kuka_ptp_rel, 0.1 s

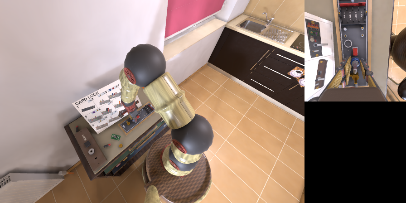R joints -14 9 38 111 0 21 91, 440 100 47, 0 0 -100, -98 -22 0, 30. Torso joints 253. Base. Camera 37 159 901, 47 -26 -84, -49 -87 0

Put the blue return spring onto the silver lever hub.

PTP_REL {A1 0.00, A2 0.10, A3 0.00, A4 -0.10, A5 -0.05, A6 0.02, A7 0.04}
GRIP(39.9)
